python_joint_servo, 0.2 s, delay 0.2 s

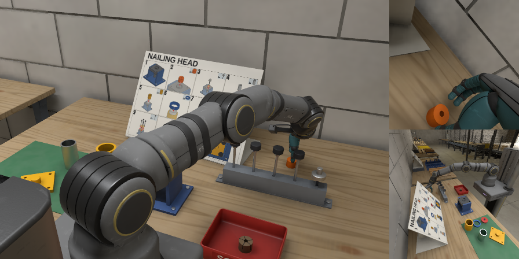R joints 18 77 -11 36 41 39 -50, 685 -188 44, 0 0 -100, 99 10 0, 42, tips 12 12 104, 20 67 105, 6 66 105. Torso joints 568. Base. Camera -260 -257 605, 82 33 -47, 38 -92 0
arm.servo_j([0.322, 1.337, -0.188, 0.634, 0.723, 0.675, -0.875])
arm.gripper.move(0.042)
arm.move_thumb(0.012, 0.012, 0.104)
arm.move_index(0.020, 0.067, 0.105)
arm.move_middle(0.006, 0.066, 0.105)
torso.move(0.568)
base.move(0.000, 0.000, 0.000)

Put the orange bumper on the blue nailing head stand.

arm.servo_j([0.329, 1.443, -0.192, 0.514, 0.715, 0.681, -0.849])
arm.gripper.move(0.026)
arm.move_thumb(0.012, 0.020, 0.105)
arm.move_index(0.020, 0.058, 0.105)
arm.move_middle(0.006, 0.057, 0.105)
